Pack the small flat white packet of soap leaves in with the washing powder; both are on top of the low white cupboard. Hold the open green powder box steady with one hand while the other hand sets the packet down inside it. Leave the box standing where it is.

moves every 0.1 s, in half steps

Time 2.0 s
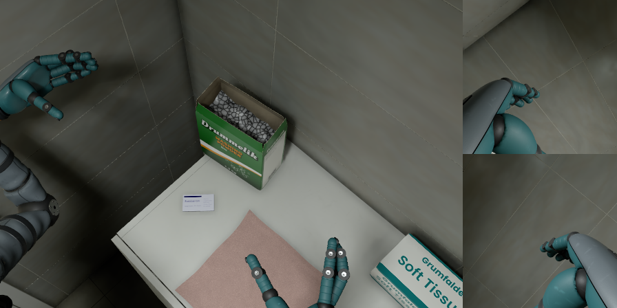C563 R516674298484485598596477512096t515488623i521606624m504606625r487607622l472604602e491749224 L427674372594487469469504405096t515512623i521394624m504394625r487393622l472396602e393741340

R499500498 L499500498
Lm500502500
Li498500500m500519499r500511501l500502501
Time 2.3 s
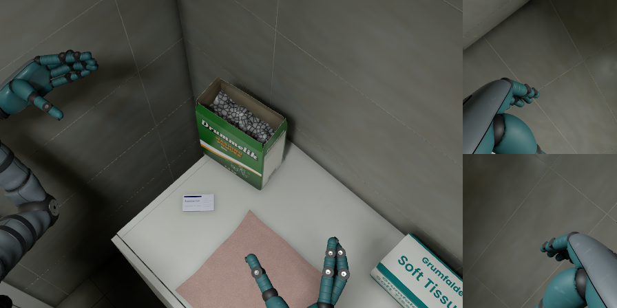C563 R516674298484485598596477512096t515488623i521606624m504606625r487607622l472604602e491749224 L427674372594487469469504405096t515512623i521394624m504394625r487393622l472396602e392741340

L499498496i496500500m500544485r500542494l502524507
R499498496 Li495500500m502554462r502563467l506554496
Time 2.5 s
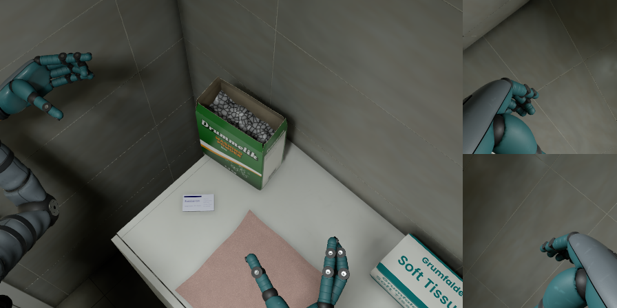C563 R516674298484485598597477512096t515488623i521606624m504606625r487607622l472604602e491749224 L427674372594487469469504405085t515512623i518395624m504430616r487425619l473413608e392741340

Lm502539457r503549448l507560468
Li498500500m502516471l505536455
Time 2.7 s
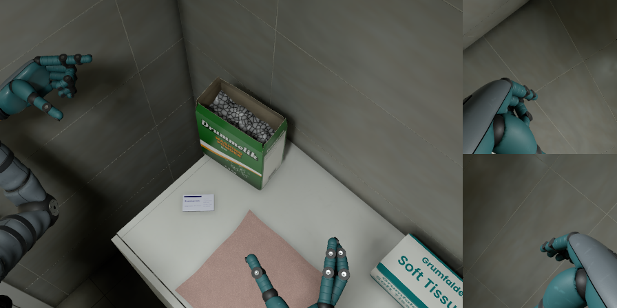C563 R516674298484485598597477512096t515488623i521606624m504606625r487607622l472604602e491749224 L427674372594487469469504405073t515512623i516396624m506453590r489458589l477452596e392741340

Ll501509466
Lm500501494r500500496l500499485
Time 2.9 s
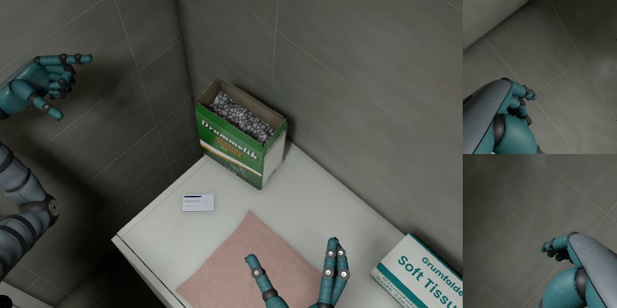C563 R516674298484485598597477512096t515488623i521606624m504606625r487607622l472604602e491749224 L427674372594487469469504405071t515512623i515395624m506457578r490461570l479462563e392741340

Li500501500m500500495r500499495
R498502504498500501500t500506501i500494501m500494500r500494500l500496502 L500504497501500502500t500494502i500506502l500499497
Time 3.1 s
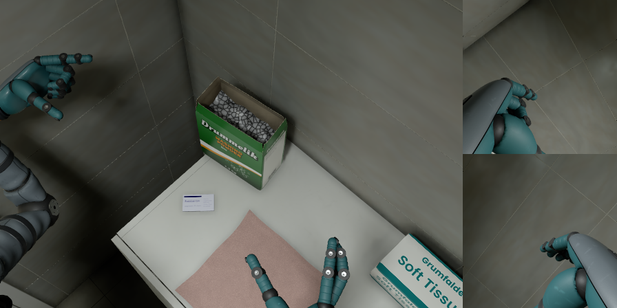C563 R516674298484485598597477512096t515488623i521605624m504606625r487606622l472604602e491749224 L427674372594488469469504405071t515512623i515396624m506457575r490460568l479461561e392741340

R499506514497502503500t500511501i500489501m500488500r500488500l500491504 L505514496502498506500t500489501i500511501
R502512530491504505500t500511501i500488501m500488500r500488500 L513530494502496512500t500489501i500515498
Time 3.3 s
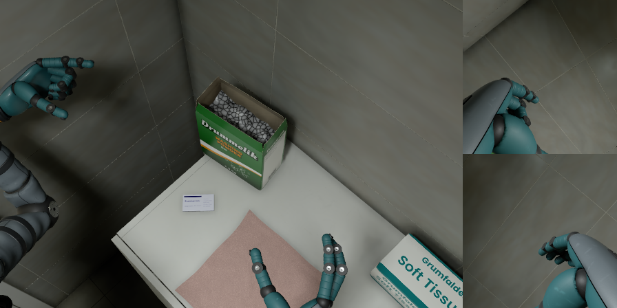C563 R516674300485486598597478512090t515494624i521598626m504600625r488600622l472599605e491749225 L427676372595490469470504405062t515506625i515402626m506457574r490460566l478461559e392742339

R503520547485506510500t500512500i500488500m500488500r500488500l500496502 L521548490501496517500t500490499i500511495
R503526566480508514500t500512500i500489500m500488500r500488500l501494503 L529564488502494524500t500491495i500507493
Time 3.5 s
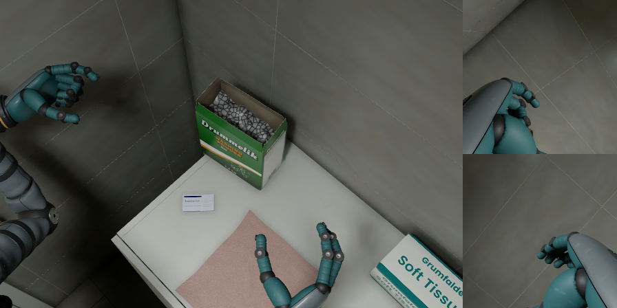C563 R517678307488493599598484511071t515504624i521589626m504590625r488590622l472596606e493748230 L431683371596498472472501404048t515498624i515413622m506457574r490460566l478460559e391745337

R502530580479508515500t500512500i500490500m500488500r500488500l501489503 L534576487504492530500t500490488i500505492
R502534587474510516500t500512500i500489500m500488500r500488500l500485502 L535582486506492532500t500496493i500504493
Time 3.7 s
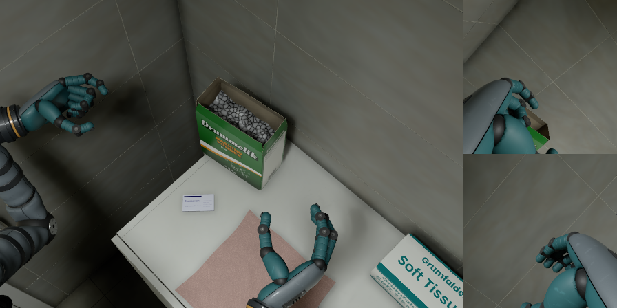C563 R517682317491501600599490509056t515511624i521582626m504582625r488582622l473587609e493746238 L435692370596510475475500403038t516490617i516417616m506457574r490460566l478460559e390748333

R504536588474510516500t500511500i500488500m500488500r500488500l500487500 L538584486504492533500t499497494
R502534587474510516500t500509500i500495500m500495500r500495500l500490500e512462563 L540584485506492535500t500497498i500502499e493526461
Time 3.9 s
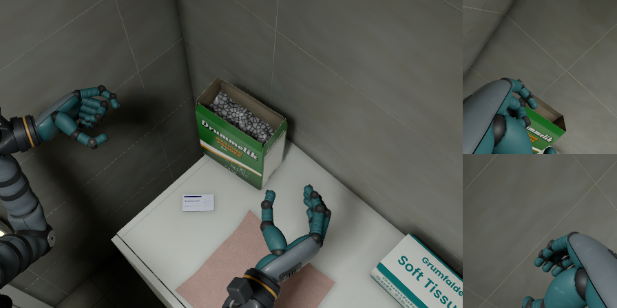C563 R517686327495511599600497506041t515518624i521574626m504574625r488574622l473578609e493743246 L439702369595523478478498402037t515490615i516418614m506457574r490460566l478460559e388752328

R502534587473510518500t500502500i500495500m500495500r500496500l500495500e521450553 L540584485506492535500t498498497i500500499
R505534587474510516500t500502500l500497500e526440546 L540582485504490533500t500500499
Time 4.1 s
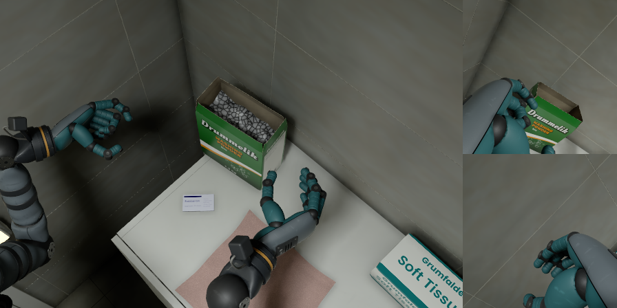C563 R518689335497519598600502503038t515520625i521574626m504574625r488574622l473575609e495738252 L442710368593532481481497402035t515488613i516419614m506457574r490460566l478461559e388755324

R504534588476510518500t500502499i500496499m500498499e529432544 L540584485504490533500t500501499
R505534587476512518500t501511498i500493499m500497499e525424545 L540584485506492532500
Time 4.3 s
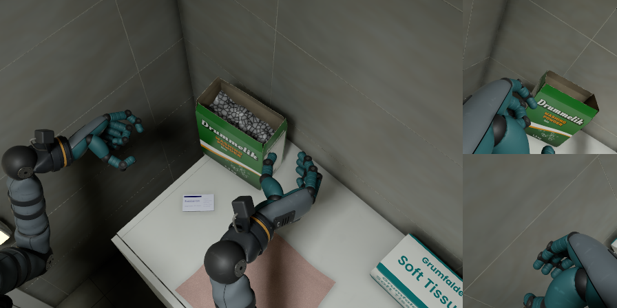C563 R518695347500530595599510497033t515522624i521570625m504571625r488572622l472574609e498731257 L448723367587547486486496401036t515489613i516418613m506457574r490460566l478461559e387757319

R508534587474510516500t500502500i500499500m500499500e511420553 L540584485506492532500
R508534587474510516500t500505499i500498499m500498500e489428564 L540582485504492533500e486506483
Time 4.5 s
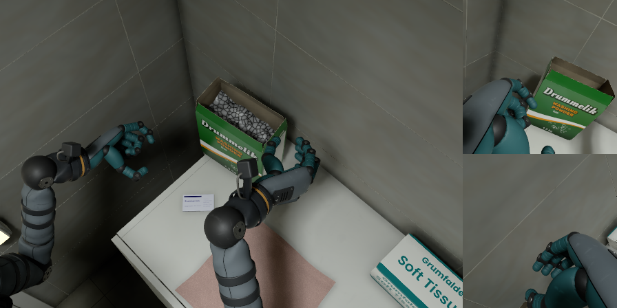C563 R519698355501537593599514493027t516527623i521567625m504570625r488572622l472574609e499722263 L451730366583555488488497401036t515489612i516418613m506457574r490460566l478461559e387759315

R507534586476510518500t499496501i500504501m500501501 L541582487504492533500e481502495
R502536580477508516500 L538582489506490532500e496502493
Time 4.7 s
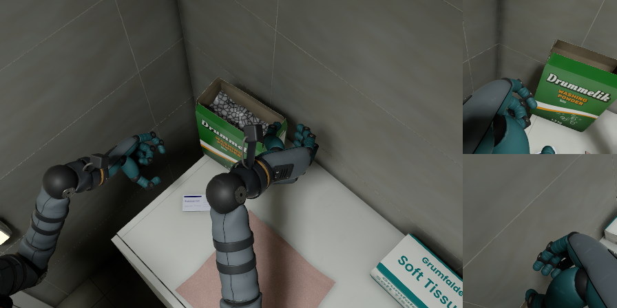C563 R520703367503548587597520486030t515525624i521570625m504570625r488572622l472574609e496715271 L457742364574567492492497400036t515489612i516418613m506457574r490460566l478460559e384759314

R501540570480506514500e463432555 L538582486506490532500
R501542554485506513500i500501500m500501500e466434544 L540580485504492530500e517502499
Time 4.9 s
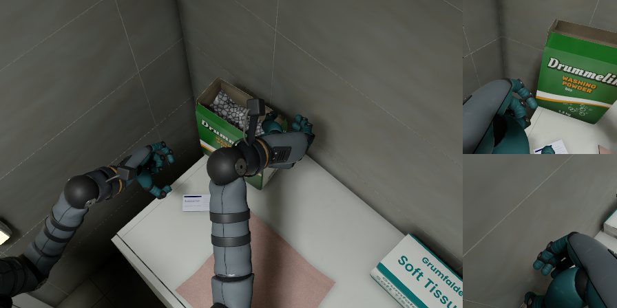C563 R520707373502554584596523483033t515523624i521571626m504571626r488572622l472574609e491708277 L460749364567574495495498400036t515489612i516418613m506457574r490460566l478460559e385760312

R504540536489506509500e469452531 L541580487504492530500e513496510
R501534520495502507500e477474519 L535582489505492527500e517496504
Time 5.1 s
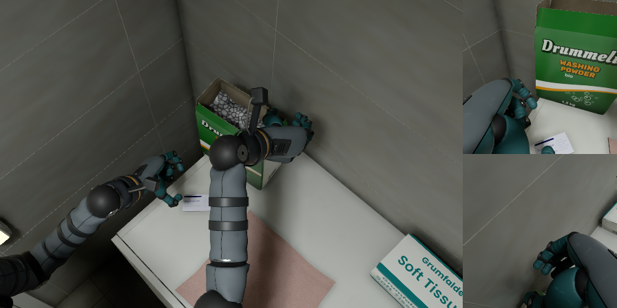C563 R520713378503558581595525479033t515523624i521571626m504571626r488572622l472574609e488702280 L465761363556583499499499400036t515489612i516418613m506457574r490460566l478461559e386760313

R500526506e491492508 L528580490504494523500e516500494
R499516496e498500501 L521572490503496516500e505500503
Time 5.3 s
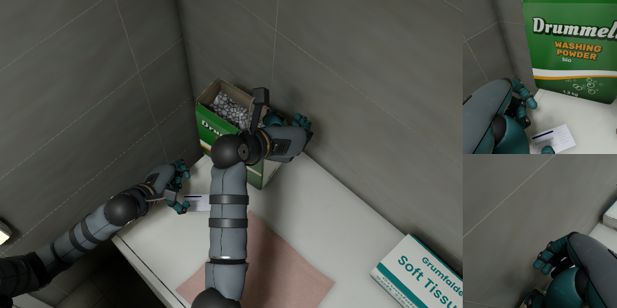C563 R520715379502558581594526479034t515523624i521572626m504571626r488572622l472574609e487701281 L468770362549587501501500400036t515489612i516418613m506457574r490460566l478461559e388760312

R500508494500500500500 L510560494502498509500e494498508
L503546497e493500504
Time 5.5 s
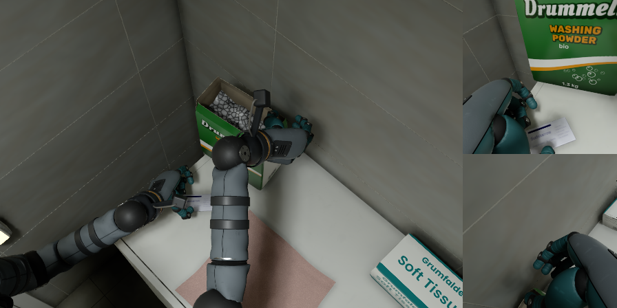C563 R521716379502558581594526479034t515523624i521572626m504571626r488572622l472574609e488702281 L469777362547588502502501400036t515489612i516418613m506457574r490460566l478461559e387760313

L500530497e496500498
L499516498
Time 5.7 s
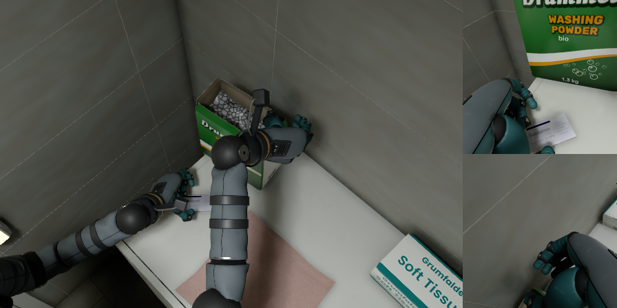C563 R520716379502558581594526479034t515523624i521572626m504571626r488572622l472574609e487702281 L469779362547588501502501400036t515489612i516418613m506457574r490460566l478460559e386760313

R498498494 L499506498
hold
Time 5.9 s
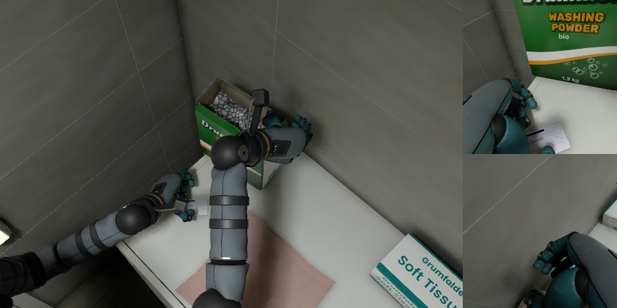C563 R520716379502558581594526479034t515523624i521572626m504571626r488572622l472574609e487702281 L468780362547588501502501400036t515489612i516418613m506457574r490460566l478461559e386760312

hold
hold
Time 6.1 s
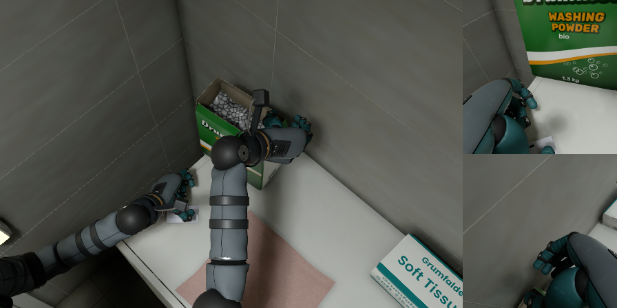C563 R520716379502558581594526479034t515523624i521572626m504571626r488572622l472574609e488702281 L468780362547588501502501400036t515489612i516418613m506457574r490460566l478461559e386760312

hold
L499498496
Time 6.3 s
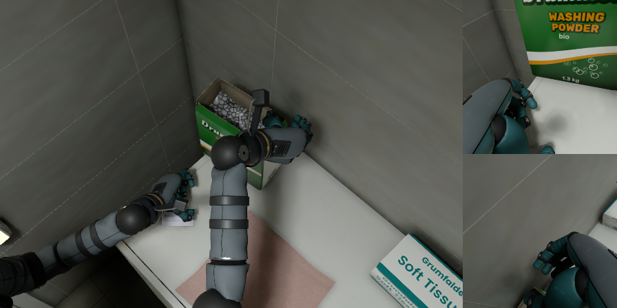C563 R520716379502558581594526479034t515523624i521572626m504571626r488572622l472574609e488702281 L468780362547588501502501400036t515489612i516418613m506457574r490460566l478461559e386760312

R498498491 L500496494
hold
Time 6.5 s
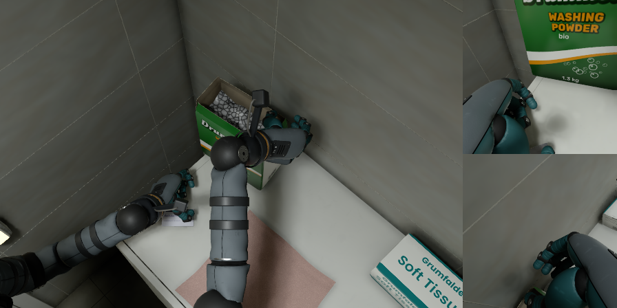C563 R520715378502558581594526479034t515523624i521572626m504571626r488572622l472574609e488702281 L469780361547588501502500400036t515489612i516418613m506457574r490460566l478460559e386760312

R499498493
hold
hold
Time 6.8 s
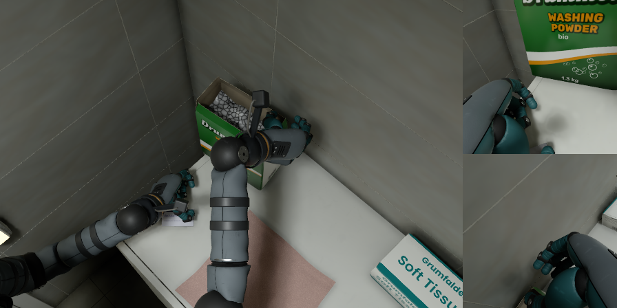C563 R520715378502558581594526479034t515523624i521572626m504571626r488572622l472574609e488702280 L469780361547588501502501400036t515489612i516418613m506457574r490460566l478461559e386760312

L493498495
L487498490
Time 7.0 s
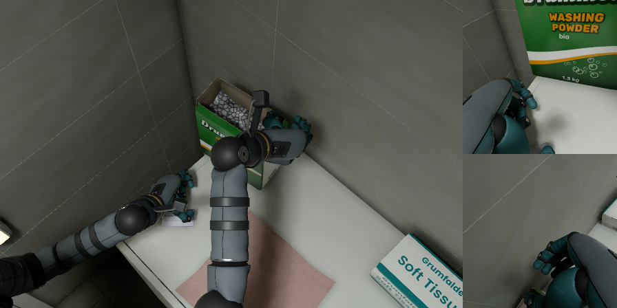C563 R520715378502558581594526479034t515523624i521572626m504571626r488572622l472574609e488702280 L468780361547588501502501400036t515489612i516418613m506457574r490460566l478461559e385760312

L477500485
L468500480498502501500
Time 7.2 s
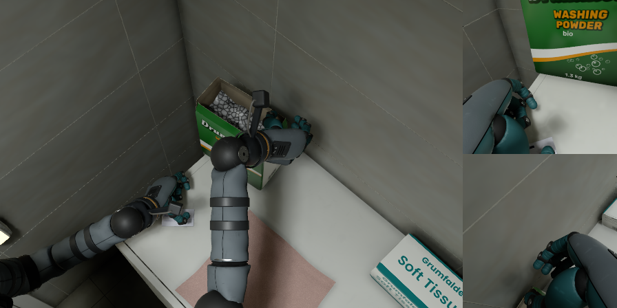C563 R520715378502558581594526479034t515523624i521572626m504571626r488572622l472574609e488702280 L466780360547588501502501400036t515489612i516418613m506457574r490460566l478461559e383760311

L458500472
L453500472
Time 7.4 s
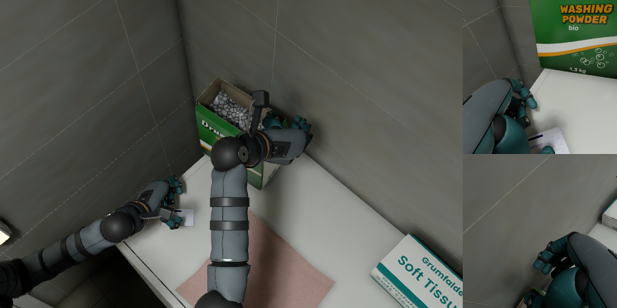C563 R520715378502558581594526479034t515523624i521572626m504571626r488572622l472574609e488702280 L460780356547588500501500400036t515489612i516418613m506457574r490460566l478461559e379761309

L457500474500502500500
L465500477
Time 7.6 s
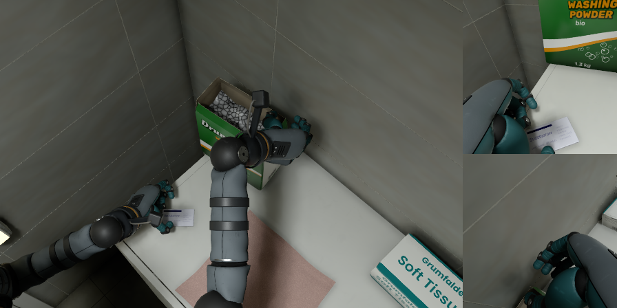C563 R520715378502558581594526479034t515523624i521572626m504571626r488572622l472574609e488702280 L455780354547588500500500400036t515489612i516418613m506457574r490460566l478461559e373761307

L475500482
L484498490
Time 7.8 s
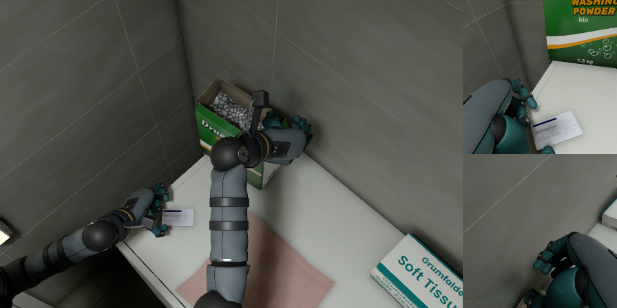C563 R520715378502558581594526479034t515523624i521572626m504571626r488572622l472574609e488702280 L453780352547588500500500400036t515489612i516418613m506457574r490460566l478460559e370760305

L492498494
hold
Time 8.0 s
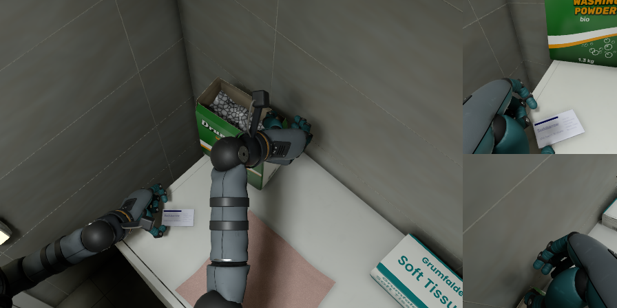C563 R520715378502558581594526479034t515523624i521572626m504571626r488572622l472574609e488702280 L452780352547588500500500400036t515489612i516418613m506457574r490460566l478460559e369760305

L500500497
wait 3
R496508495500502500500 L500508500500502500500
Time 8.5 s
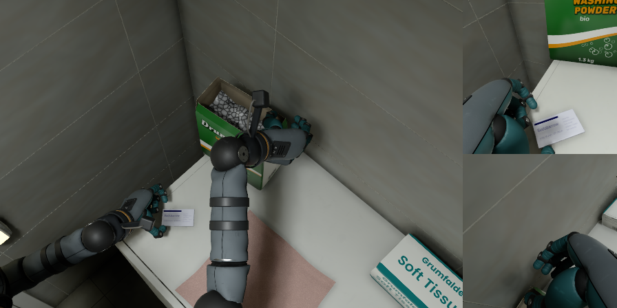C563 R520715378502558581594526479034t515523624i521572626m504571626r488572622l472574609e488702280 L453780352547588500500500400036t515489612i516418613m506457574r490460566l478461559e369760305

R493518498e497502503 L498518501e492496509
R487530500500502500500e498504501 L498528504500504500500e488496507
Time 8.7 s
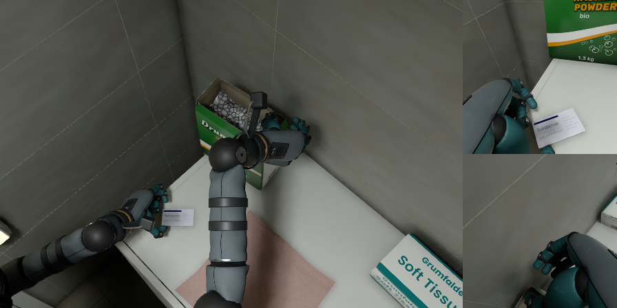C563 R519718379503558581594526478034t515523624i521572626m504571626r488572622l472574609e488703280 L452782352547588499499500400036t515489612i516418613m506457574r490460566l478460559e368760306

R486542499501504502500e497510500 L497534505500504500500e491498502
R487550497501504502500e499514498 L497532503
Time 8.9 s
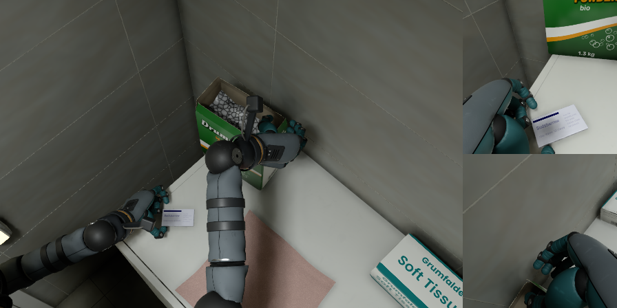C563 R518722379504558581594526477034t515523624i521572626m504571626r488572622l472574609e488704280 L452786353547588498498499400036t515489612i516418613m506457574r490460566l478461559e367759306

R492552496e500514497 L500522500
R496548495e500512500 L500514497
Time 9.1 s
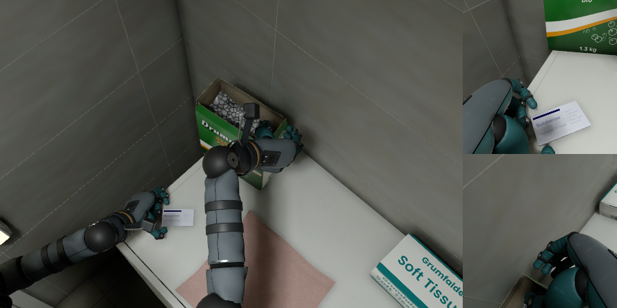C563 R517728379504558581593526476034t515523624i521572626m504571626r488572622l472574609e488706280 L452789353547588498497500400036t515489612i516418613m506457574r490460566l478460559e366759305

R499544496t500503500i500496500m500497500r500497500l500497500e500508500 L500508497t501497496i500503496
R499534496t500505500i500493500m500495500r500495500l500495500e498504501 L500508497t501495495i501505495
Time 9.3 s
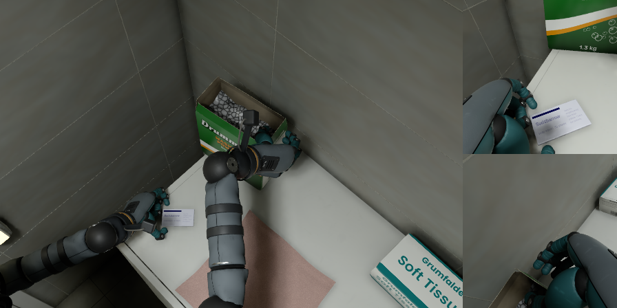C563 R517733379504558581593526476032t515523624i521571626m504571626r488571622l472573609e489707279 L452789353547588498497499400035t516488611i516419612m506457574r490460566l478461559e366760305

R502520496t500505500m500495500r500495500l500495500e498500504 L502506499t500495496i500505496
Rt500505500i500493500m500494500r500495500l500495500 L502504499t500495498i500504499
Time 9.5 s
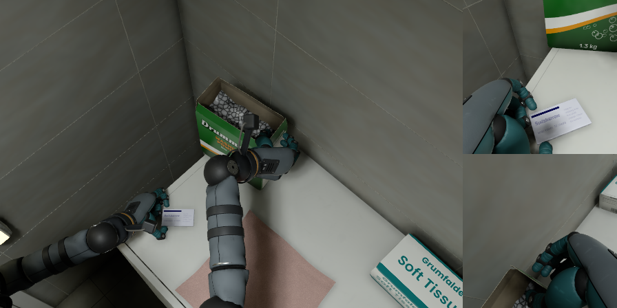C563 R517736379504558581593527476024t515527624i521566626m504567626r488568622l472569609e489707279 L452790353547588498497499400029t516484607i516423608m506457574r490460566l478460559e366759305

Rt500504500i500493500m500494500r500495500l500495500 L502504496t500495499i500504500
R499498496t500504500i500493500m500494500r500495500l500495500 L502504496t501495500i501505500
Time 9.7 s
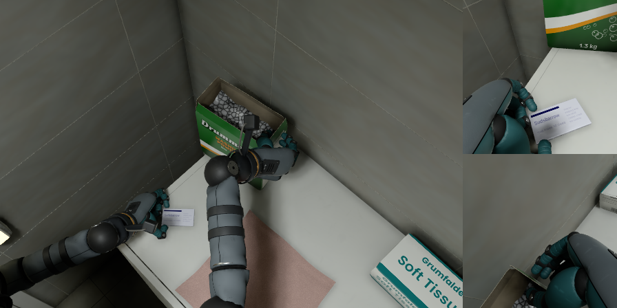C563 R517736379504558581593527476018t515529624i521561626m504563626r488565622l472566609e489707279 L453791353547588499498500400025t516481607i516425608m506457574r490460566l478460559e367760305

Rt500499500i500493500m500494500r500495500l500495500 L502506496500502500500t501496500i501505500
Ri500493500m500494500r500494500l500495500 Lt500500499i500502499
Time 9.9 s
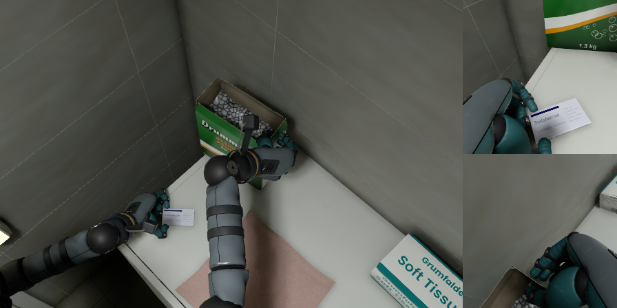C563 R517736379504558581593526476013t515530625i521557626m504559626r488561622l472563609e489707279 L453791353547588499497500400024t517480607i517426608m506457574r490460566l478461559e367760305

Ri500493500m500494500r500494500l500495500 Lt499497499i500503499m500500498r500500498l501500499
R499500496i500497499m500494500r500494500l500495500 Lm500500497r500500497l501500498
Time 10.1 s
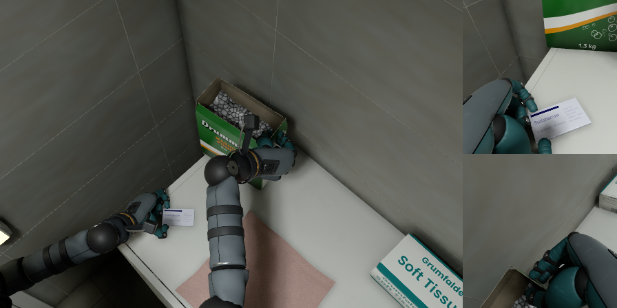C563 R517736379504558581593526476012t515528625i521554627m504556626r488557622l472560609e489707279 L453791354547588498497500400024t517481606i517427607m506457574r490460565l479460559e366760305

R497498497500500500500t500503499i500496498m500499499r500493500l500494500 Li500504500m500500497r500500497l500500497
Rt501510498i500495498m500499498r500492500l500491500 Lt500496499i501505499m500500497r500500497
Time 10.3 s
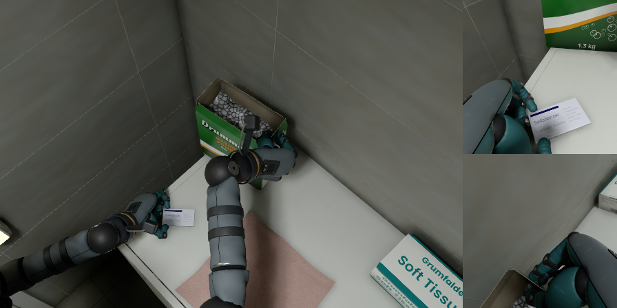C563 R517736379505558581593526476010t515528624i521552626m504554626r487553622l472556609e489707279 L453791353547588498497500400024t516480606i516426607m506457571r490460563l479460557e367760305

Rt501515496i499494497m500498498 Lm500500497r500500497l500500498
Rt501516496i499492497m500497499r500497498l501496500 Lt500495499i501506498m500500497l501499498
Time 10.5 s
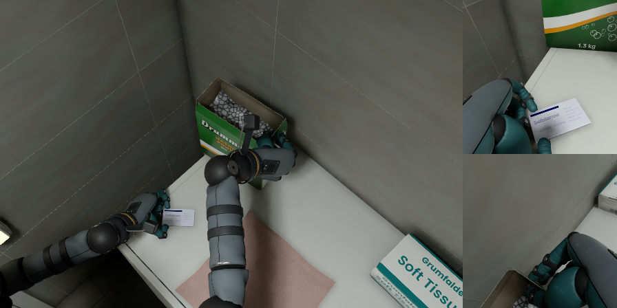C563 R517736379505558581593526475008t515530624i521551626m504554625r487551623l471552609e489707279 L453791353547588498497500400024t517480606i517426607m506457570r490460562l478460556e366760305

R497500497m500497499r501495498 L500502497t500494499i501507498m500500497r500499498l501499498
Rt500512497r501495498 L500498497
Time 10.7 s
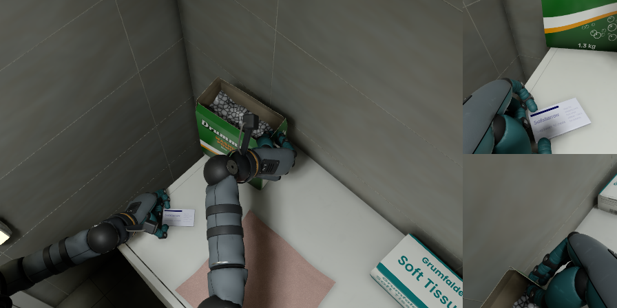C563 R517736379506559581593525475005t515532623i521551626m504554625r487551622l472549609e488707279 L453791353547588498497500400024t517480606i517426607m506457567r490460560l479460554e367760305

L500490497501500502500t500493499i501508498m500500497r500499498l500500498
L502482499503502500500
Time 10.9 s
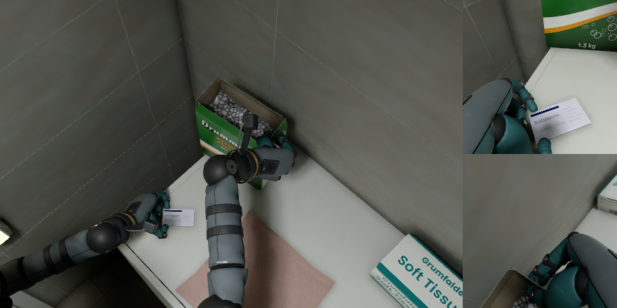C563 R517736379506559581593525475005t515532624i521551626m504553625r487551623l472549609e488707280 L453791353547588498497499400024t517480607i517426607m506457566r490459560l479459554e367760305

L504470502505506503500t500495499i501506499m500499498r499499497l500500498
L508462506508512506500t499497499i500503499l500499499
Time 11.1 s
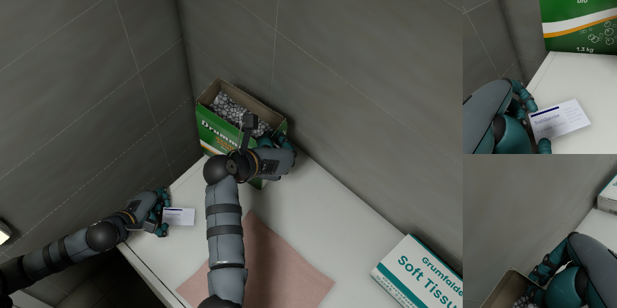C563 R517736379506559581593525475005t515532624i521551626m504553625r487551623l472549609e488707280 L453787354546589499495501400024t517481607i517427608m506456564r490459558l479460552e367759306

L513456510512518508500t500497499r500499499
L516452513515522511500
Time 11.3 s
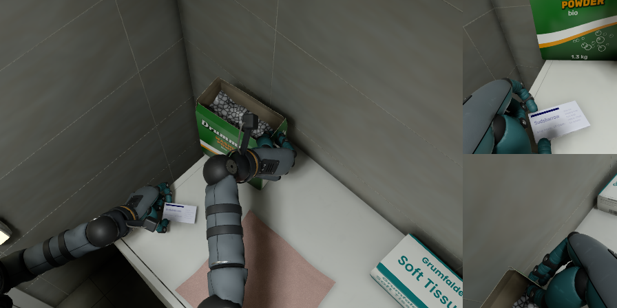C563 R517736379506559581593525475005t515532624i521551626m504553625r487551623l472549609e488707280 L455783355543590500488505401024t516480607i516426608m506456564r490458557l478459552e368759310

L517450514517526514500m500500501r500500501
L520448517519528513500
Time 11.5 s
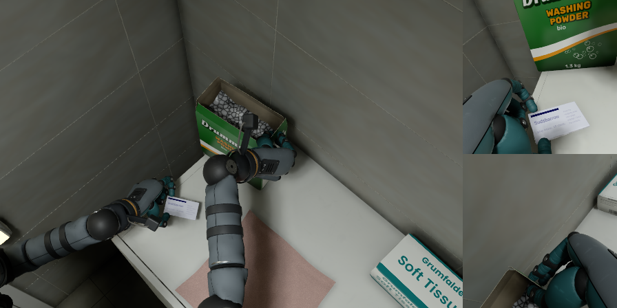C563 R517736379506559581593525475005t515532624i521551626m504553625r487551623l472549609e488707280 L456777357538593502478511403024t516480607i516426608m506456564r490458557l478459552e370757316

Rr501494497 L520448517519528513500
L520448517519528513500
